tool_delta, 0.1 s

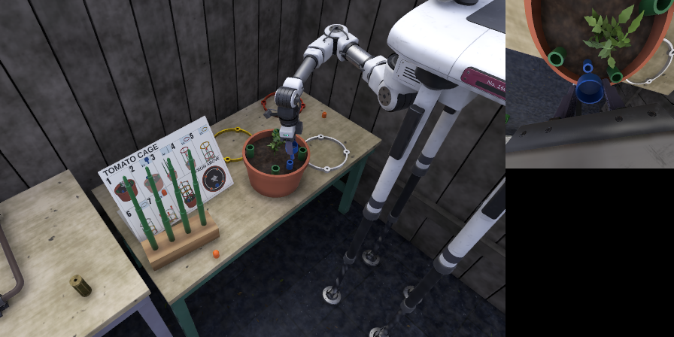R 143 899 918, 15 99 -2, 29 -2 96, 46. Base. Camera 1153, 0 74 67, 100 0 0

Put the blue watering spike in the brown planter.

R500501500503511512490 B500500500
